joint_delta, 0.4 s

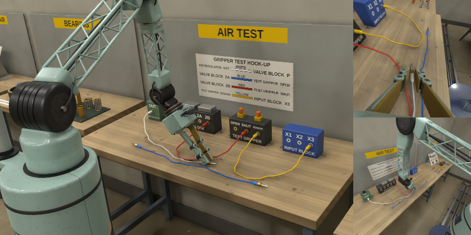R joints -12 62 114 103 -36 -7, 702 -57 31, 4 -58 -82, -100 -7 0, 19. Torso joints 321. Base. Camera -595 -1039 909, 70 60 -38, 62 -78 -10

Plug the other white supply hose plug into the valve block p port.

R500497503498500501500 B500500500
